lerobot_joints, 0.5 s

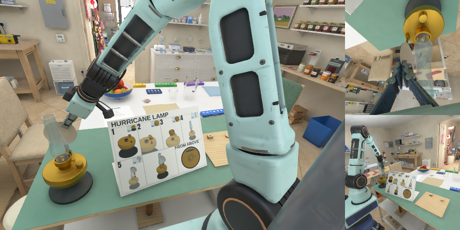R joints -21 20 16 114 47 11 -90, 492 390 278, 38 53 -76, -92 25 -29, 2. Torso joints 404. Base. Camera -82 209 635, 81 -29 -51, -29 -95 8
{"j1.pos": -20.8, "j2.pos": 20.2, "j3.pos": 15.9, "j4.pos": 114.3, "j5.pos": 46.6, "j6.pos": 10.8, "j7.pos": -90.2, "grip.pos": 1, "t1.pos": 404.3, "forward.pos": 0.0, "left.pos": 0.0, "turn_left.pos": 0.0}

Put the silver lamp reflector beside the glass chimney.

{"j1.pos": -20.1, "j2.pos": 21.2, "j3.pos": 16.7, "j4.pos": 114.8, "j5.pos": 50.7, "j6.pos": 9.5, "j7.pos": -94.7, "grip.pos": 0, "t1.pos": 404.1, "forward.pos": 0.0, "left.pos": 0.0, "turn_left.pos": 0.0}
